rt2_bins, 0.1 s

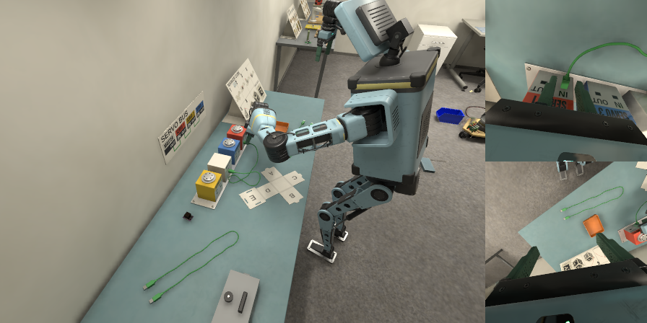R 406 -150 438, 0 0 -100, 0 100 0, 110. L 558 273 74, 24 9 -97, -35 94 0, 36. Base. Camera -66 1126 914, 45 -57 -69, -79 -61 0

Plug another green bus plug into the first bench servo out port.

0 128 128 128 128 128 128 0 124 121 133 127 127 121 172 128 128 128
